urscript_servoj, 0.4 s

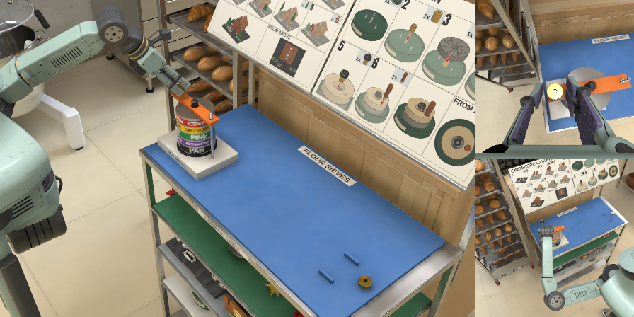R joints -76 99 60 108 81 79 -16, 752 103 204, 56 -23 -79, -37 -93 0, 40. Torso joints 571. Camera -110 -838 962, 59 50 -63, 65 -76 0
servoj([-1.3230, 1.7360, 1.0446, 1.8774, 1.4064, 1.3784, -0.2711])
rq_move(169)
set_torso([0.571])

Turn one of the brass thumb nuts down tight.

servoj([-1.2271, 1.8379, 1.0997, 1.7309, 1.3217, 1.5293, -0.2385])
